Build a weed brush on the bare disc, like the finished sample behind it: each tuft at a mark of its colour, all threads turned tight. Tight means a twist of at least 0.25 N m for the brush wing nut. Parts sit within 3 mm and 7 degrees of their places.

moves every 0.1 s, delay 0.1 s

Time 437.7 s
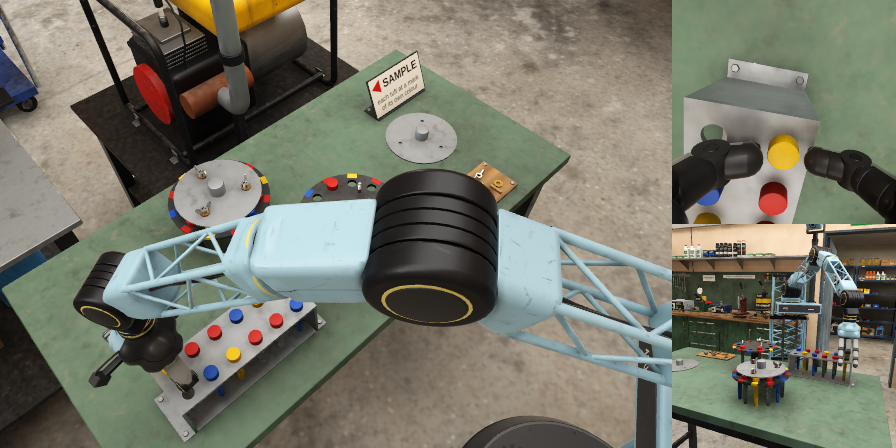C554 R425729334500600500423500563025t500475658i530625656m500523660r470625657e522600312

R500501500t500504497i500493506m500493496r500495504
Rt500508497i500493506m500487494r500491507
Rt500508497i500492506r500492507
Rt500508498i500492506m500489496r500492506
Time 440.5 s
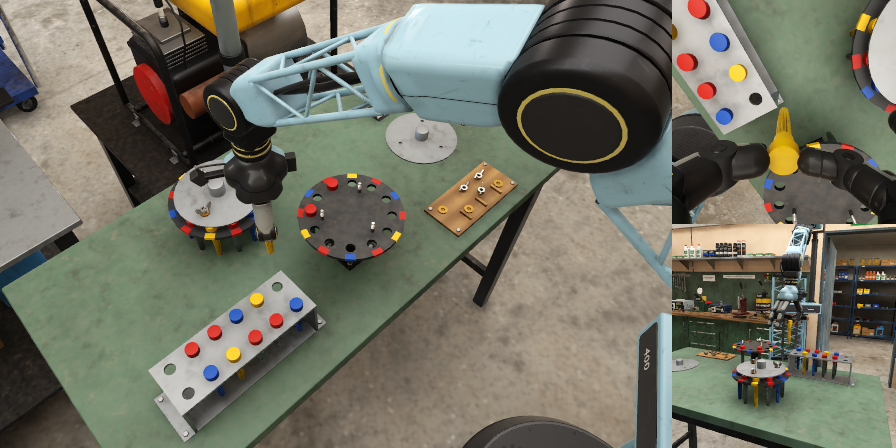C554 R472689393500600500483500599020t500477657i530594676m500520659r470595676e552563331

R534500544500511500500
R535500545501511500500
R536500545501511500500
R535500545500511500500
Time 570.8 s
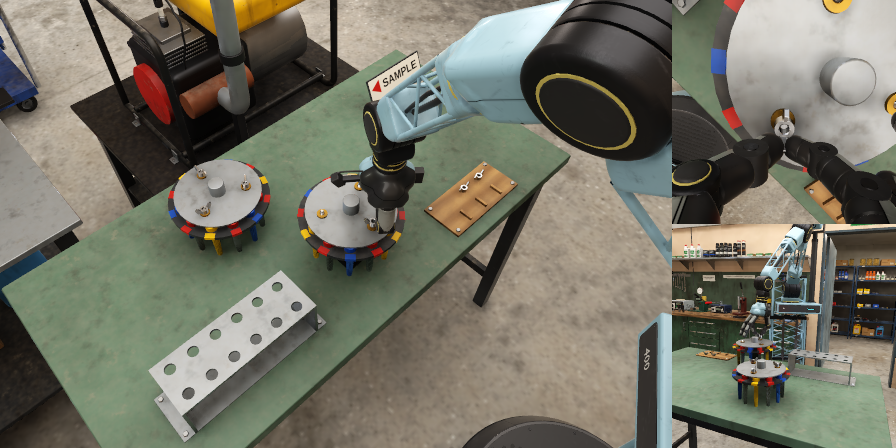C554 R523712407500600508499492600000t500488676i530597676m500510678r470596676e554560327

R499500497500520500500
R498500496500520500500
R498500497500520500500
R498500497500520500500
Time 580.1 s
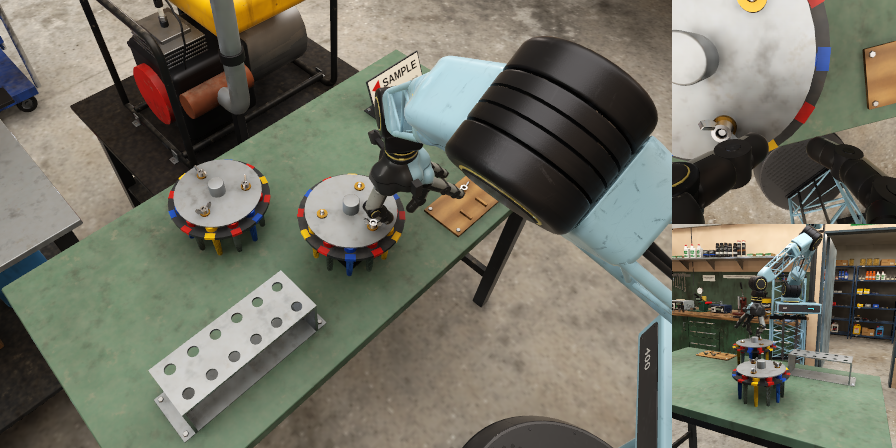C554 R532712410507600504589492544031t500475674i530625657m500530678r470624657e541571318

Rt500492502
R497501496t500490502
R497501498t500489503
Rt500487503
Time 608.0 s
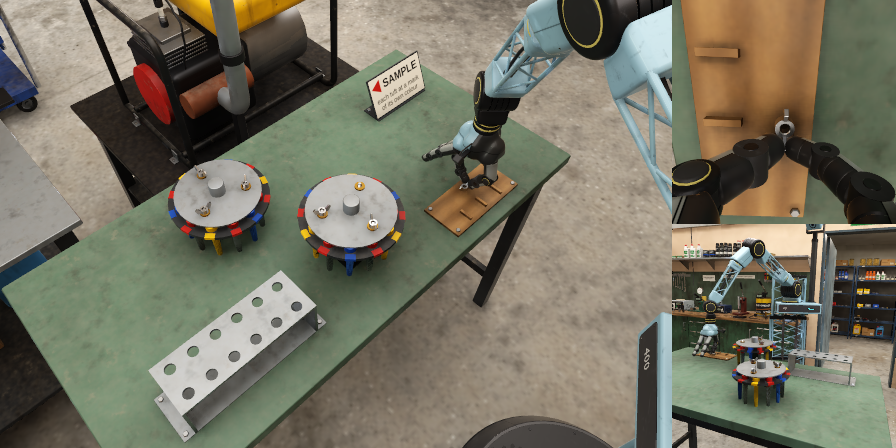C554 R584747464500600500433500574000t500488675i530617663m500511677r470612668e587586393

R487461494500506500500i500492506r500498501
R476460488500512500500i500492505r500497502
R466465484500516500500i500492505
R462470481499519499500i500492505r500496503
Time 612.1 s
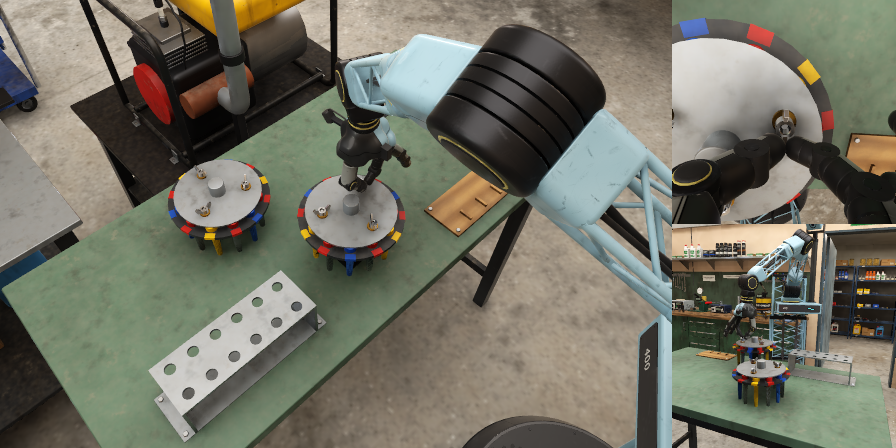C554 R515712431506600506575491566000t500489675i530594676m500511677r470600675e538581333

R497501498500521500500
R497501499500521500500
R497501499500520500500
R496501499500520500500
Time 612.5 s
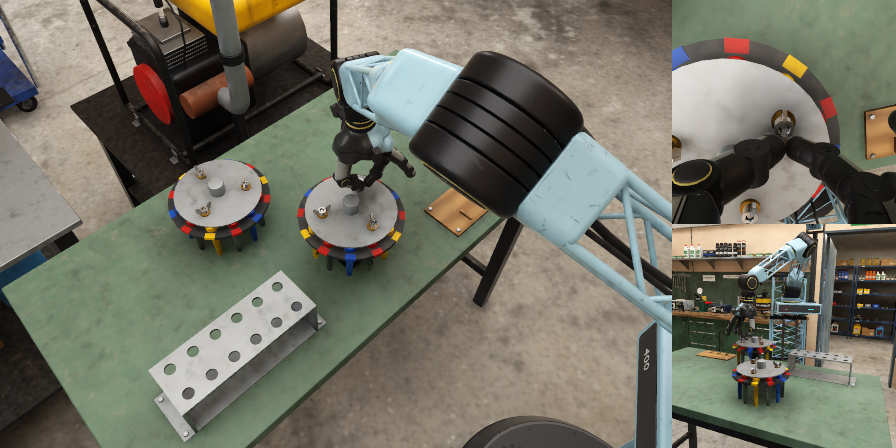C554 R514712430507600504590491543000t500489675i530594676m500511677r470600675e535585331

R497501500499521500500
R497501500499521500500
R497501500500516500500
R498501500500509500500
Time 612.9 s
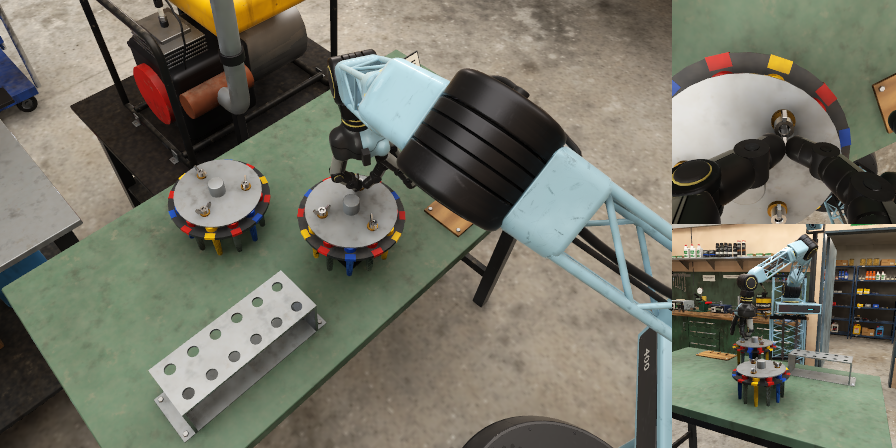C554 R513712430508600501599492514000t500489675i530594676m500511677r470600675e532588331

hold
hold
hold
R500500501t500504499m500493497
R500498501t500499500m500499500
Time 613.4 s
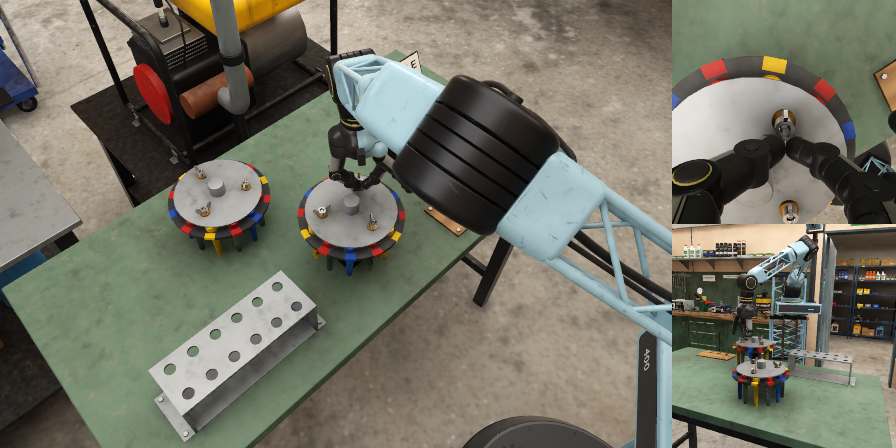C554 R513712430508600501599492511000t500489675i530594676m500511677r470600675e532588331

R499498502m500501500
R498499504
R497499508t500499499m500500499
R497499513m500500499
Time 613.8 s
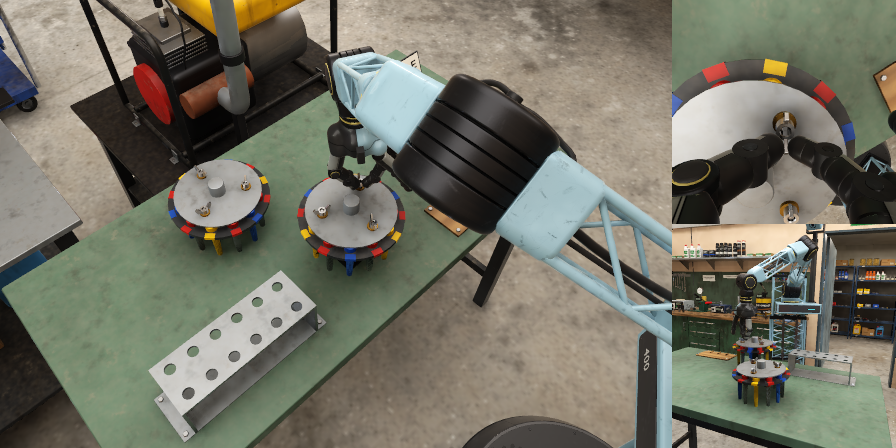C554 R512712432508600501599492511003t500488675i530594676m500514678r470600675e532589332

R503500522t500494500i500502499m500504499r500502499
R512501528t500490501i500514493m500509500r500513492
R525501522t500487501i500517491m500513501r500518488e505501516
R535499509t500485500i500521488m500513501r500517488
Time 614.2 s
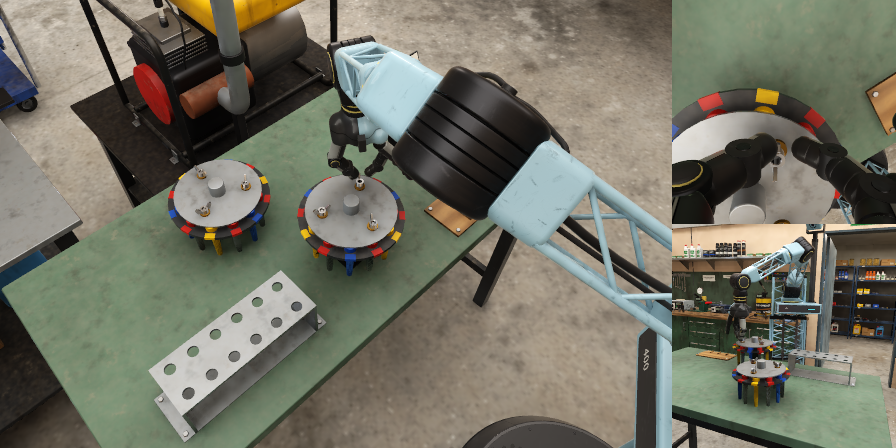C554 R518712441508600501599492511024t500476676i530607670m500523678r470613667e534591339

R534499490t500486499i500518488r500511491
R526500477t500489499i500513490r500509493
R508500469i500507494r500506495
R492500468i500504496
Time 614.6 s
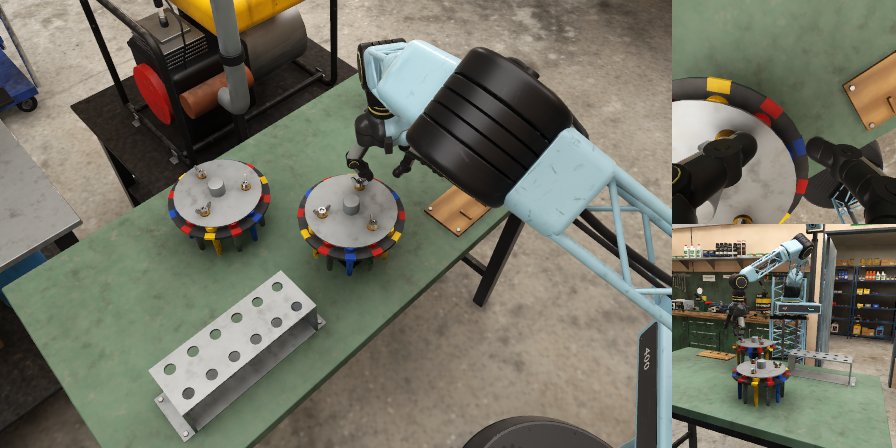C554 R527712434508600501599492510042t500464675i530621660m500529678r470623658e536584334

R477500478500499499500t500499500i500504496
R468501492t500499501r500501499
R470501512t500500501i500505496
R479501525
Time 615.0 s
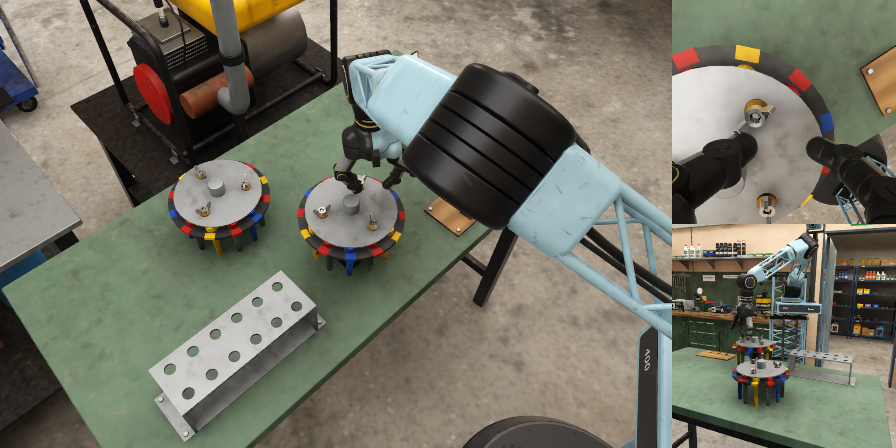C554 R517712430508600501599491511041t500465675i530622660m500530678r470624657e533587331

R496500532t500501501i500504496e498517523
R511500531i500501499
R525500519t500503500
R533500504t500504500
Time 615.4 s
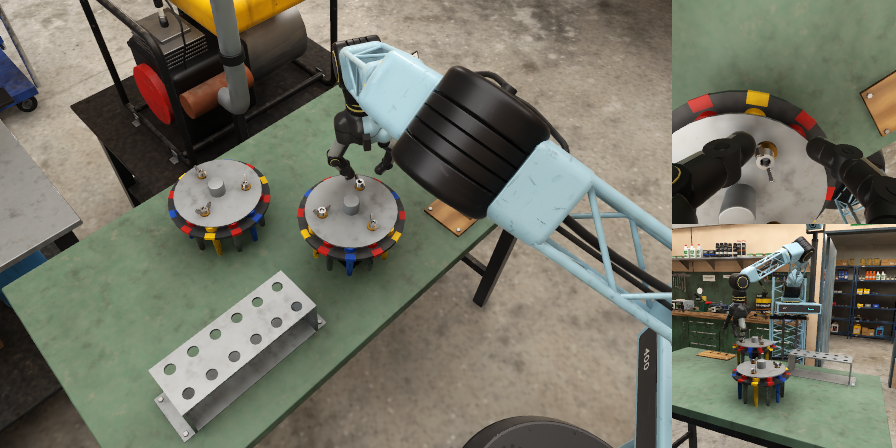C554 R521712441509600501599491512043t500464677i530625656m500530678r470624657e534591339

R529500485t500506499
R518500473t500506499
R500500468t500506499
R485500470t500505499
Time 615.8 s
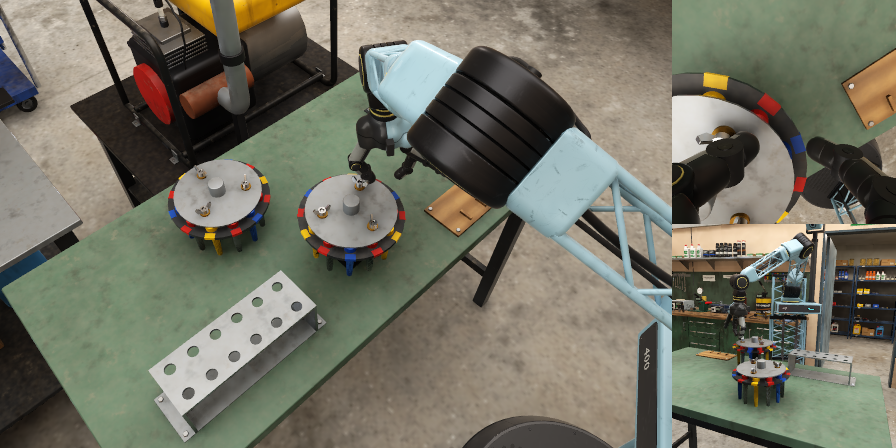C554 R527712433508600501599492511037t500470675i530625657m500530678r470624657e536584334

R472500483
R467501499t500499501e489516495
R472501517t500496501
R483501528t500495502
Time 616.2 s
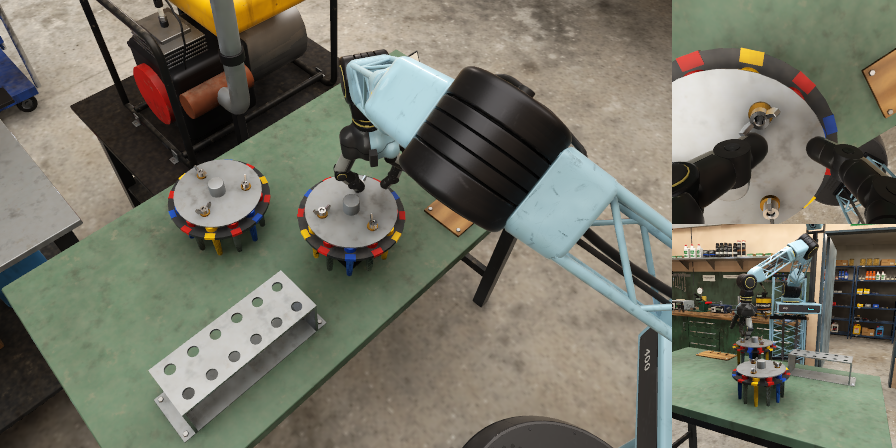C554 R516712431509600501599491511033t500473675i530625657m500530678r470624657e532588331

R501500532t500494501
R517500529t500495501
R528500515t500497500
R531500498
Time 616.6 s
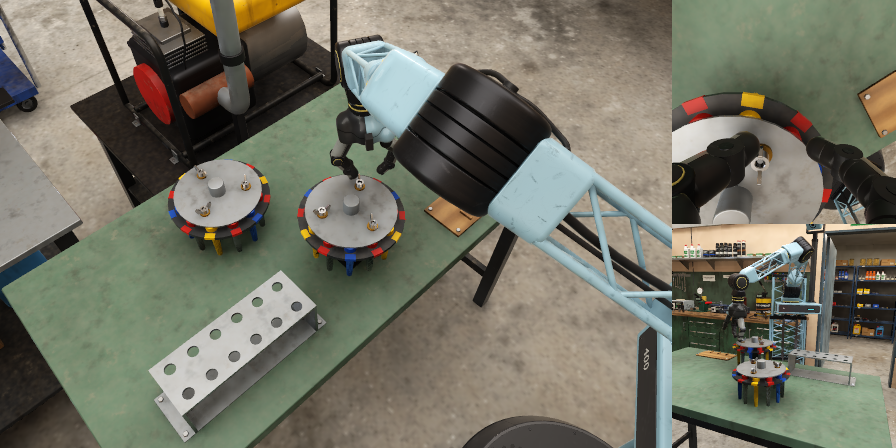C554 R522712441508600501599492511041t500465677i530625657m500530678r470624657e534590339

R525500481
R513500470t500503499
R495500468t500504499
R480500473e492500476
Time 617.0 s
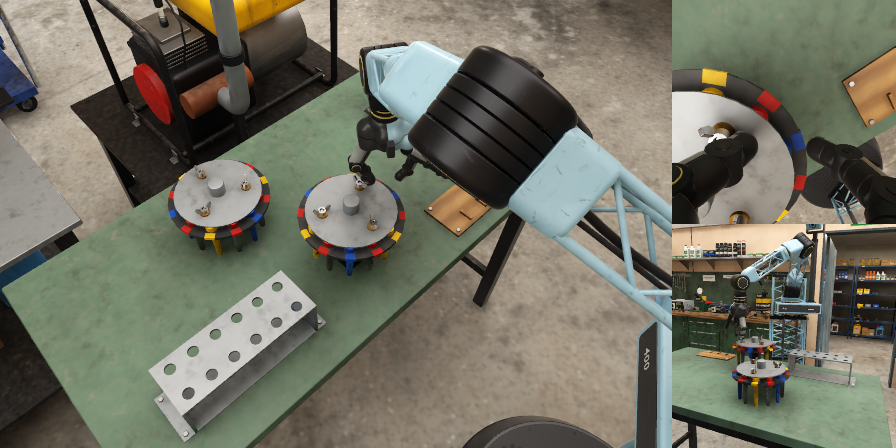C554 R525712431508600501599492511037t500469675i530625657m500530678r470624657e536584333

R469500488t500501500
R467501505
R476501522t500498501
R489501531t500497501
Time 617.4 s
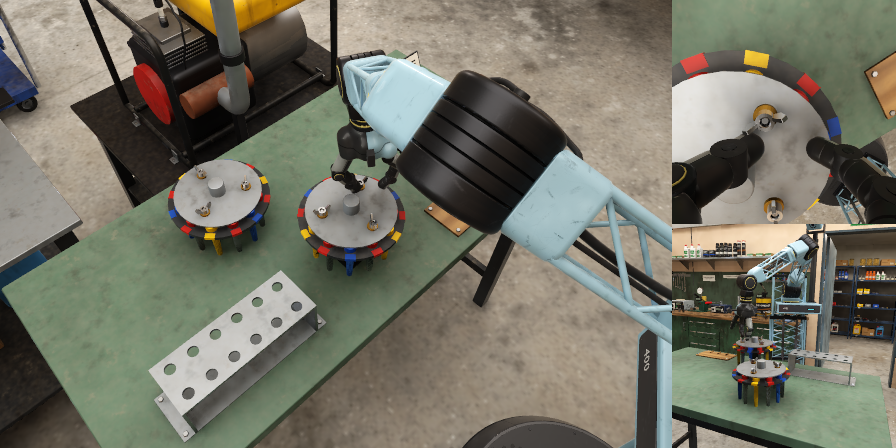C554 R515712434509600501599491511036t500470675i530625657m500530678r470624657e532589332

R506500531t500497501
R520500525t500497501
R530500509
R531500492t500501500
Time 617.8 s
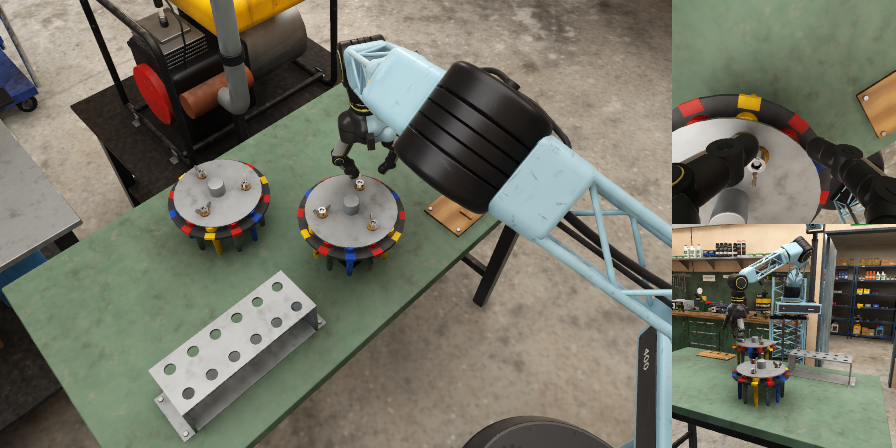C554 R521713441508600501599491511041t500465677i530625657m500530678r470624657e535590340

R521500476e502484482
R508500469t500504499
R490500470
R476500477t500502499
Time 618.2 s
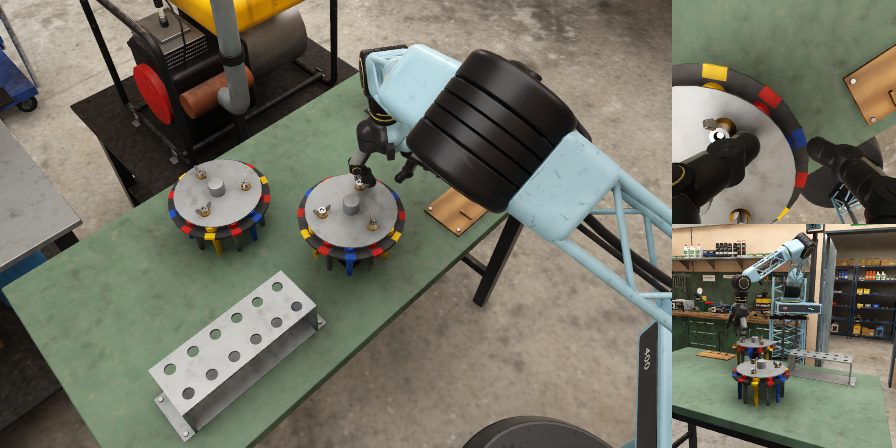C554 R525712430508600501599492511036t500470675i530625657m500530678r470624657e535584332

R469500494
R469501511
R480501522t500497501
R492501524t500496501
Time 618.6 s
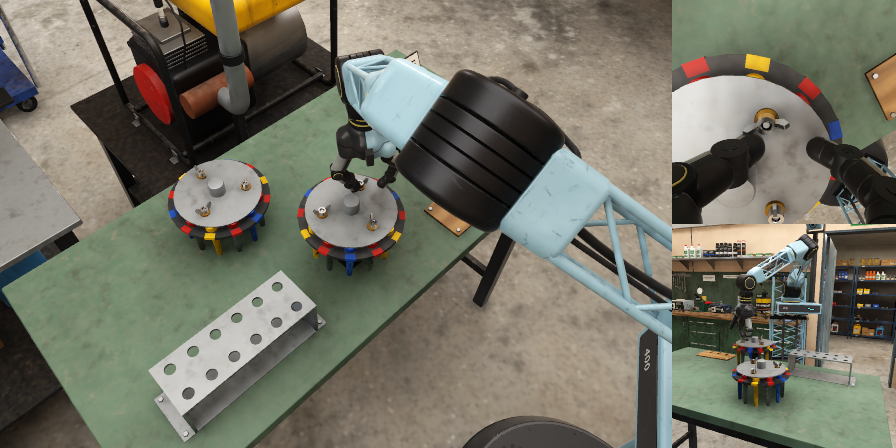C554 R515713434509600501599491511036t500470675i530625657m500530678r470624657e532589333

R504500522t500496501
R510500518
R514499514
R517499509
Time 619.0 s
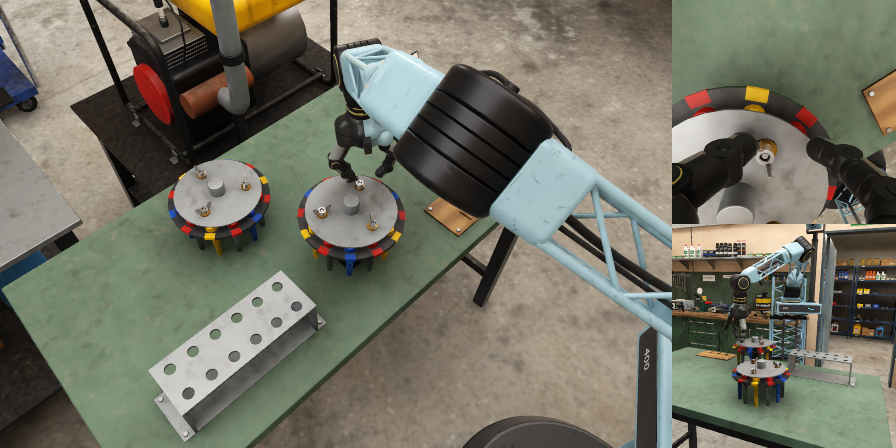C554 R518713439508600501599492512045t500462677i530625657m500530678r470624657e534590338

R517499505t500505499e502498501
R517500503t500509499
R513501502t500514498
Rt500518497
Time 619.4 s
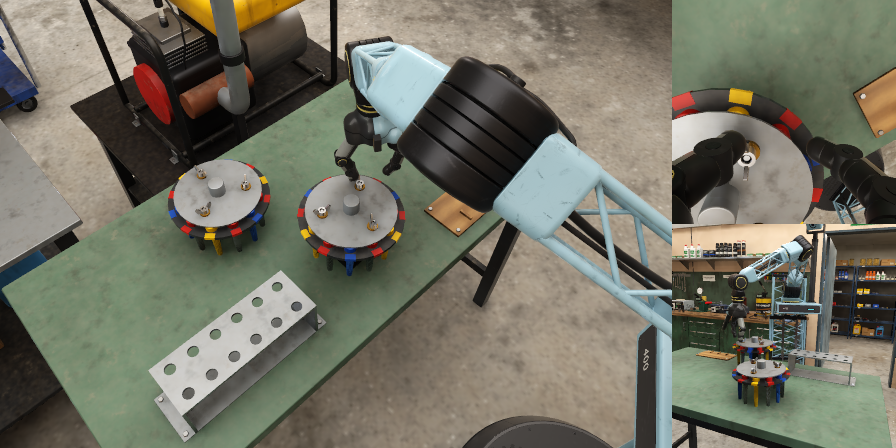C554 R521712440507600501599493512052t500454678i530625657m500530678r470624657e535589338

Rt500522496
Rt500525496
R507501501t500527495
Rt500530494
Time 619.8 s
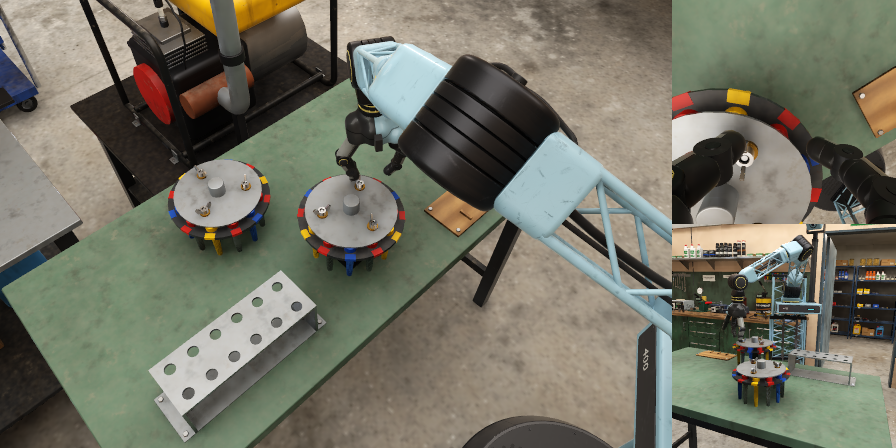C554 R521712439507600501599493512050t500456678i530625657m500530678r470624657e535589338

R508501502t500531493
R508501502t500532492
R498501500t500532491
R487499498t500532490
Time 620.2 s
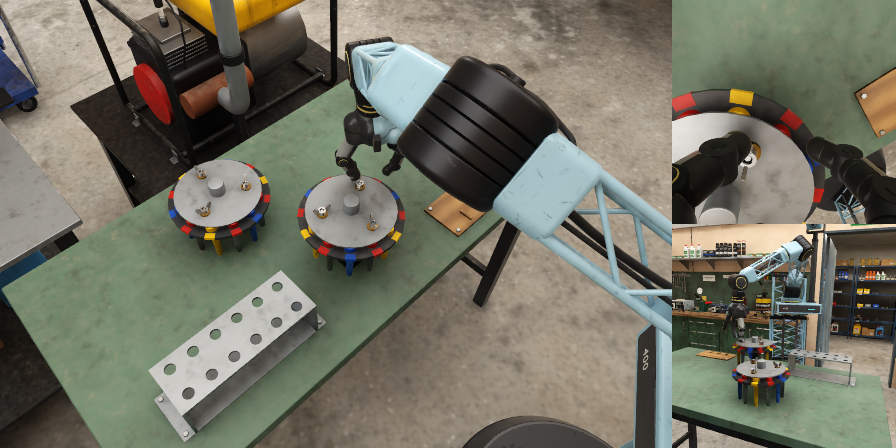C554 R519713439507600501599493511043t500463677i530625657m500530678r470624657e534589338

R488489498500500499500t500530490
R495475499500500501500m500501500
R500461497500500502500t500511495m500504500
R497455492500500502500t500485503m500508500
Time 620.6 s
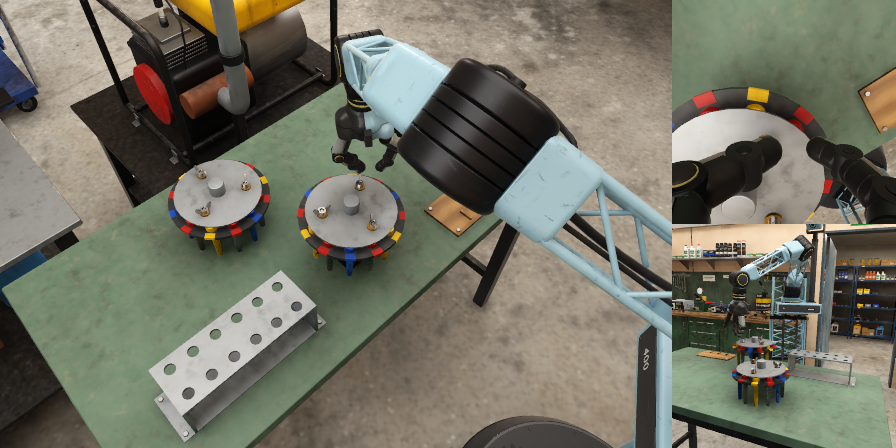C554 R517705439507600501599493511017t500490669i530625657m500531678r470624657e536586336

R490454485500500502500t500470507m500510500
R488454481499500502500t500467507m500512500e509476478
R490455480499500502500t500472504m500512500
R490456481t500479501m500512500
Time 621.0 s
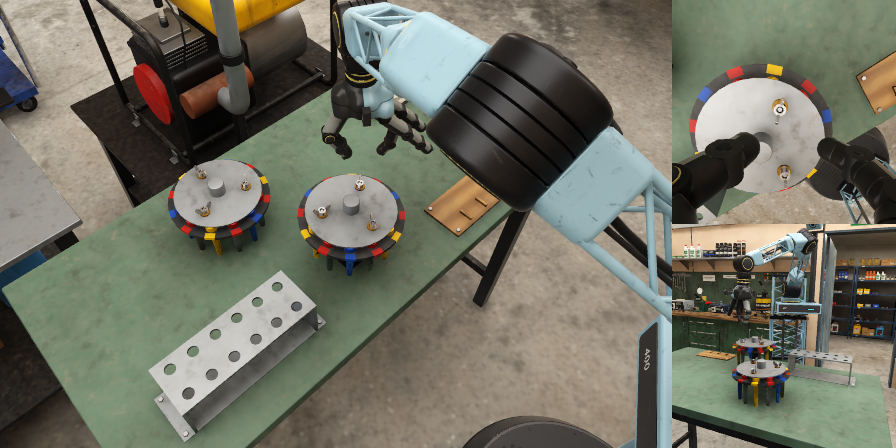C554 R512686432503600501599496511060t500459676i530625657m500543678r470624657e540575327

R490458481499500501500t500483500m500512500
R490460482499500502500m500509500
R492470487499500502500
R495480491499500502500
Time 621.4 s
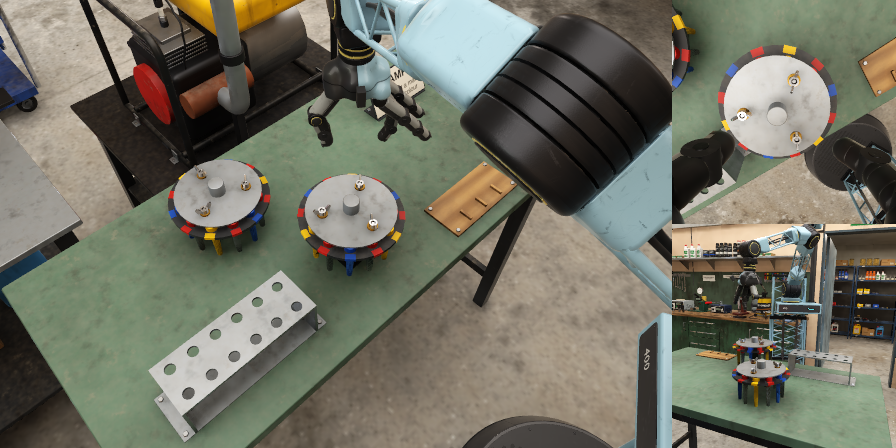C554 R508669424501600501599499511088t500444676i530625657m500555678r470624657e545567320

R497491496
hold
R500500500
hold
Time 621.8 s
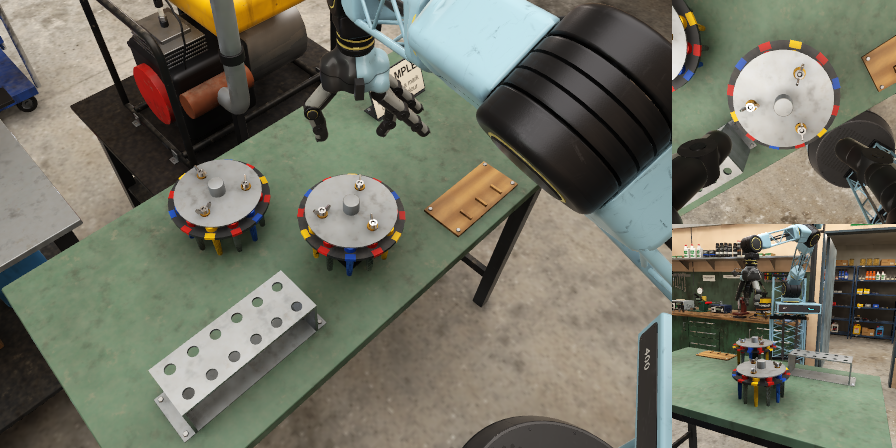C554 R508668424500600500599500511089t500443676i530625657m500555678r470624657e546565320

hold
hold
hold
hold
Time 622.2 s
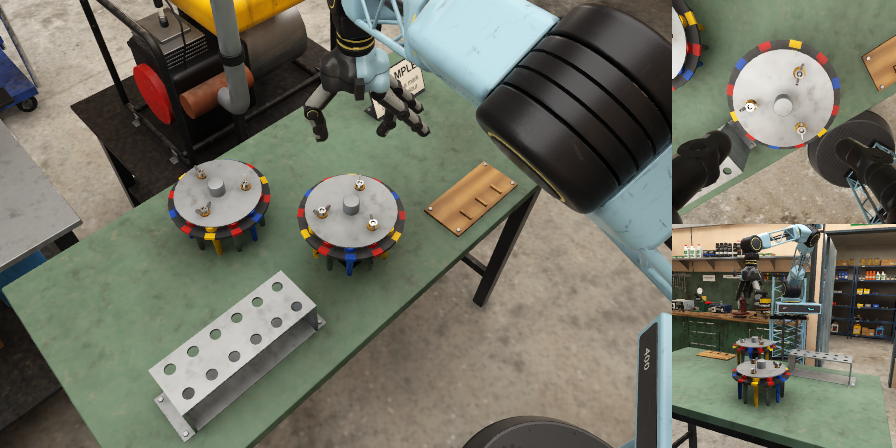C554 R508668424500600500599500511089t500443676i530625657m500555678r470624657e546565320

hold
hold
hold
hold
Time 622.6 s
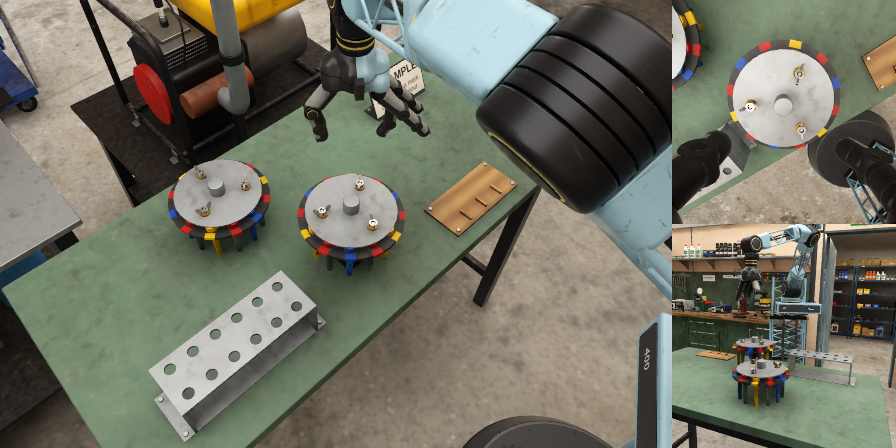C554 R508668424500600500599500511089t500443676i530625657m500555678r470624657e546565320

done
